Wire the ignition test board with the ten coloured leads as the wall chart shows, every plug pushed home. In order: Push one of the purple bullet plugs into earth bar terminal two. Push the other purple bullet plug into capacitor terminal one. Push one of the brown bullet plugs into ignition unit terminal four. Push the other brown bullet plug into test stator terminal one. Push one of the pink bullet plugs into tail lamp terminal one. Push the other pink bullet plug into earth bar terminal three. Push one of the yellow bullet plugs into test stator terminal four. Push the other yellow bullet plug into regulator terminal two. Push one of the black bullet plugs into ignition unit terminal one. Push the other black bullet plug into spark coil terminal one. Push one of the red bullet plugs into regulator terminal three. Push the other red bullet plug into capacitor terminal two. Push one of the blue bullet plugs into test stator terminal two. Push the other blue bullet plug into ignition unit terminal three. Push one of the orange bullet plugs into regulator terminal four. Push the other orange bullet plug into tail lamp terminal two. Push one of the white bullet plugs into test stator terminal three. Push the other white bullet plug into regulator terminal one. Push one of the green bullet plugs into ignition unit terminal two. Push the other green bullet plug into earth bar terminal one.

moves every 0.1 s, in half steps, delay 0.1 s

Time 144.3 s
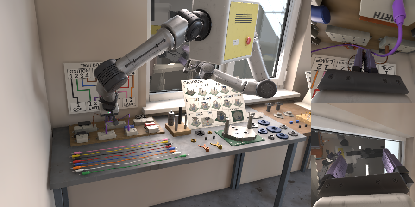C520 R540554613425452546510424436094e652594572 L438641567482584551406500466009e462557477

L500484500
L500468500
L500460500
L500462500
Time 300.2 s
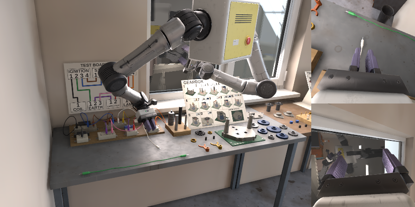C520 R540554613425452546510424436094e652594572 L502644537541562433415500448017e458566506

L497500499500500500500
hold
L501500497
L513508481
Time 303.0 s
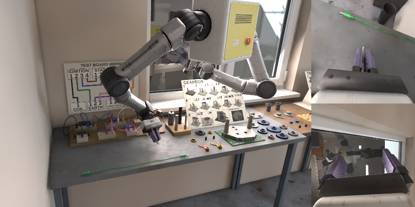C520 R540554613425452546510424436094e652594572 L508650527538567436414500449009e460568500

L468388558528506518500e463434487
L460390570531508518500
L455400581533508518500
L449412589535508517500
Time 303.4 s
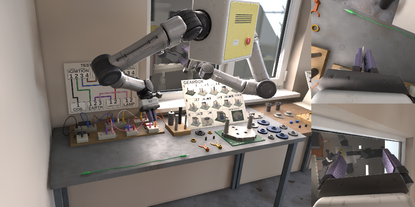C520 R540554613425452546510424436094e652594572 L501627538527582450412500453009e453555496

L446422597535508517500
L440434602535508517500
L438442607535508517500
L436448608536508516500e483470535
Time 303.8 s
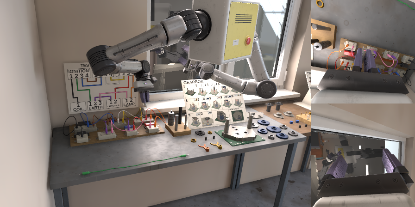C520 R540554613425452546510424436094e652594572 L490610558513595471409500458009e448547500

L436452608536506516500
L440464602536506516500
L447480594538508515500
L463510571540506514500
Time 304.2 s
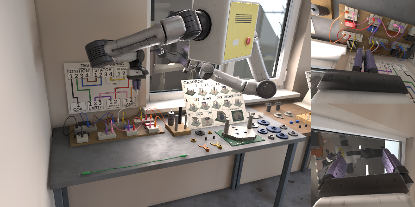C520 R540554613425452546510424436094e652594572 L476600580501600496407500462009e445542507

L480540545540504514500
L500578513541502516500
L516604488541502516500
L526620472543500515500e539560437
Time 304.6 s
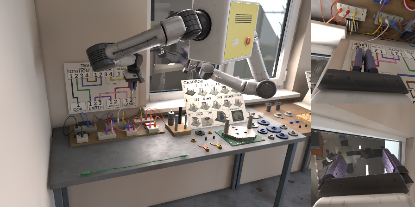C520 R540554613425452546510424436094e652594572 L471608591491596525406500466009e448547504

L529624468542500513500
L524616471535502512500
L518602478527500509500
L513580485518500505500
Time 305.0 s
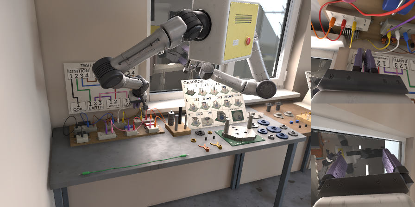C520 R540554613425452546510424436094e652594572 L476632586481584551406500466009e457560493

L508560489511500504500
L504532494
hold
L499502498
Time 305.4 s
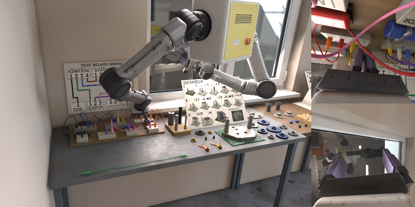C520 R540554613425452546510424436094e652594572 L478645584479579558406500466009e463568490

hold
hold
hold
L500504500502500499500
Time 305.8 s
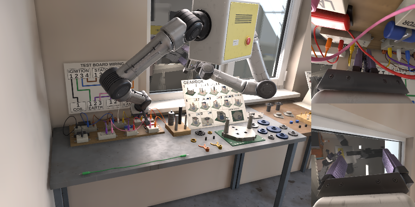C520 R540554613425452546510424436094e652594572 L478645584479579558406500466009e463568490

L500510500
L502512499
L502510499
L500508500
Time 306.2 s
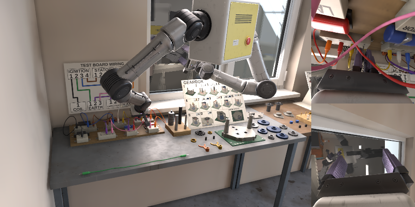C520 R540554613425452546510424436094e652594572 L478647584479578559406500466009e464569490

L500508500
hold
hold
hold
L500508500
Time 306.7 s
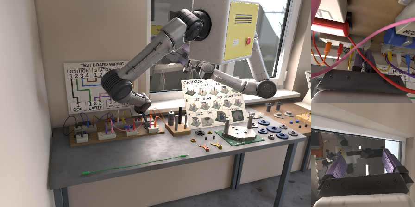C520 R540554613425452546510424436094e652594572 L478648584479578559406500466009e465570490

L501514497
L501518497
L501518497
L501520497
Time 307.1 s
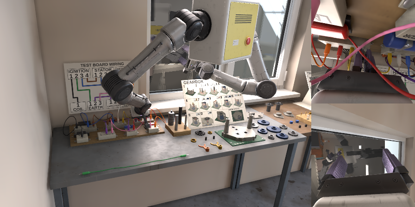C520 R540554613425452546510424436094e652594572 L478649584479577560406501466009e465570490

L501520497
L501514497
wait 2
L501506497
L500502500497500499510e491492509
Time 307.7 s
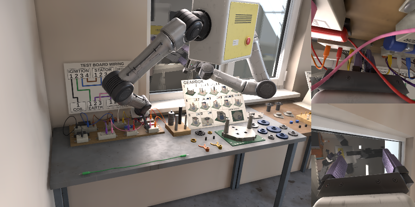C520 R540554613425452546510424436094e652594572 L478650584479577560406500466009e466571490

L500500500497500499508e491492509
hold
hold
hold
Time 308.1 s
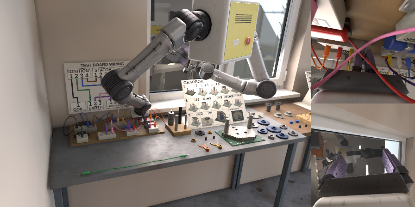C520 R540554613425452546510424436094e652594572 L478650584479578559406500466011e465570491

hold
L500500500
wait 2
L501482493497498499500
L505460487495496498500
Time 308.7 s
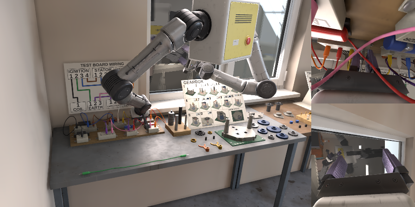C520 R540554613425452546510424436094e652594572 L478650584479578559406500466017e465570491

L507436477489488496500
L513422467483482493500
L520420457474474488500
L525428446467466482500
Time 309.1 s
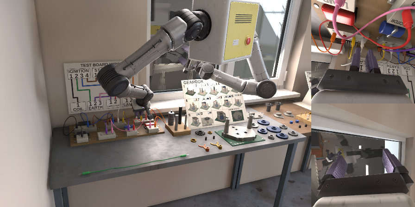C520 R540554613425452546510424436094e652594572 L480636578477584549410501457017e461564487

L533450433465462479500e487474491
L539472424466462476500e494482487
L544490415467462473500e500488478
L547500413470462470500e504488471
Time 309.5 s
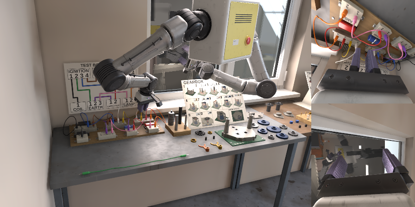C520 R540554613425452546510424436094e652594572 L487626563482596521425501434017e459559485

L547502413472460469500
L548500415474460468500
L550500414476460465500
L551500416478462464500
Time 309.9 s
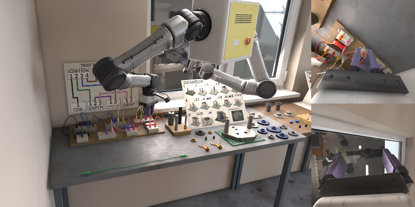C520 R540554613425452546510424436094e652594572 L497626545502600500446501416017e460556477

L550502419482462462500
L548506424484462461500
L546514425487462460500
L547522427490462460500
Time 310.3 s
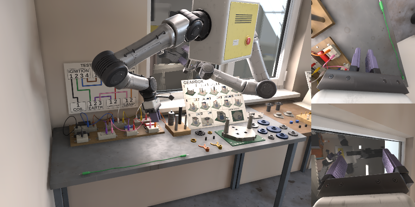C520 R540554613425452546510424436094e652594572 L508627528531595491472500404017e463548467

L546530429494462459500
L544536435496462460500
L543540437500462458500
L542542440503462459500
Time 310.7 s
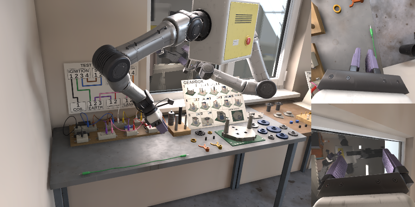C520 R540554613425452546510424436094e652594572 L517634514559581500500500400017e466542459

L536548445503462461500
L531554454505464464500
L524556466508470470500
L516550479508476476500
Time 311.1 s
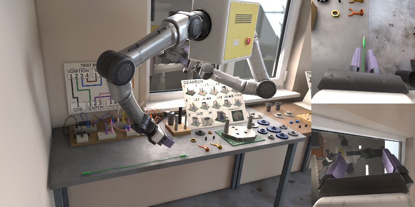C520 R540554613425452546510424436094e652594572 L525644503576562521527500404017e470545456

L509530491507486486500
hold
hold
hold
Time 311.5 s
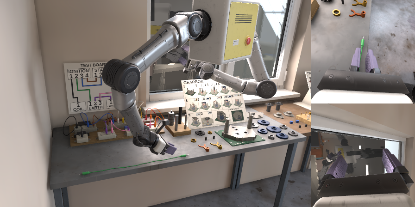C520 R540554613425452546510424436094e652594572 L526650501579554529535500406017e474551455

L519506507
L540512514
L557516522498498501500
L558518523
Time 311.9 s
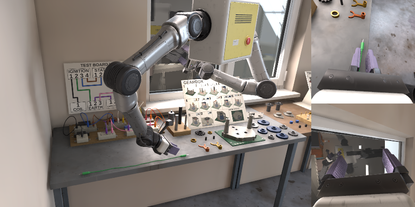C520 R540554613425452546510424436094e652594572 L532651503579554529535500406017e475554456

L544520517
L525522510
L511520504
L503516501
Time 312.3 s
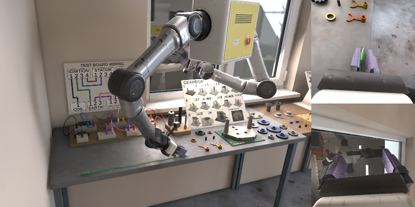C520 R540554613425452546510424436094e652594572 L540656506578555530535500406017e478560458

L500512500
L500510500
hold
hold
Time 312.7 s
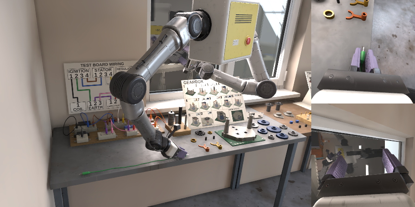C520 R540554613425452546510424436094e652594572 L540658506578554530535500406017e480562458

L499504498500500500483
hold
hold
hold
L502504499
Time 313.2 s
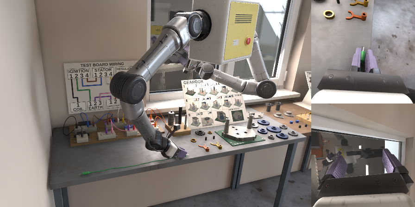C520 R540554613425452546510424436094e652594572 L540658506579554530535500406011e480562458

hold
hold
hold
L495484503497502504500
L486460507497508508500
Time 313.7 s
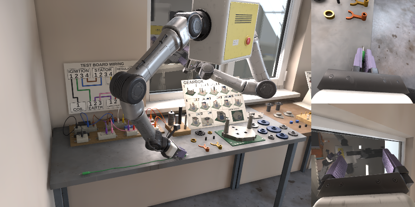C520 R540554613425452546510424436094e652594572 L540658506578555530535500406009e480563458

L467432514496516515500
L450416521494522520500
L433408532492526526500
L422410537493530528500
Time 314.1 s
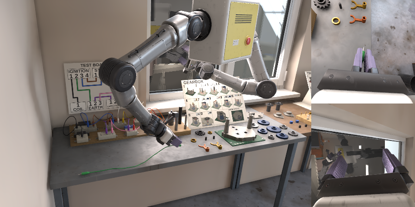C520 R540554613425452546510424436094e652594572 L532643510574565518523500403009e471551459

L408422544495534531500
L398434546496534533500
L390446548498534534500
L386454548501534535500
